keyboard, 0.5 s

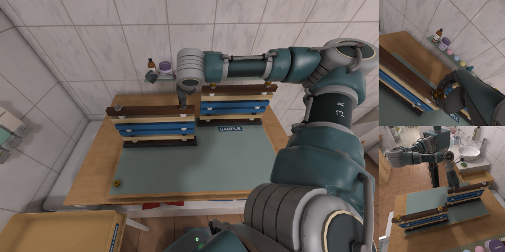R -27 373 438, 0 100 0, -13 0 99, 18, tips 14 30 124, 23 64 125, 6 62 125, -10 43 56, -22 42 51. Base. Head -32 50. Camera 1520, 0 76 65, 100 0 0

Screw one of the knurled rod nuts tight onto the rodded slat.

> a1 e49 x15
